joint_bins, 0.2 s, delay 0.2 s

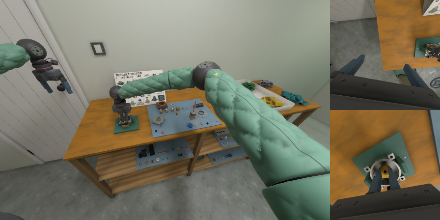R joints 96 -8 -110 78 -80 71 -100, 702 340 916, 0 0 -100, 6 -100 0, 20. L joints 130 82 -121 102 97 -97 19, 658 652 1147, 0 0 -100, 0 -100 0, 110. Torso joints 690. Camera 149 16 1461, 78 5 -63, 7 -100 1

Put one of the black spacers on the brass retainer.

128 128 128 128 128 128 128 46 128 128 128 128 128 128 128 255 128
